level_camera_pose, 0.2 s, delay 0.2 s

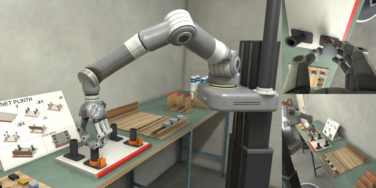R -195 422 1040, 2 100 -1, 91 -2 -42, 43, tips 0 -31 176, 30 23 177, 0 35 179, -30 22 176. Base. Camera 535, 0 20 98, 100 -1 0
R451606510502600499591498458043t500500500i500500500m500500500r500500500 B500500500

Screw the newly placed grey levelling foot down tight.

R452606510502600499592498460046t500498500i500502500m500502500r500502500
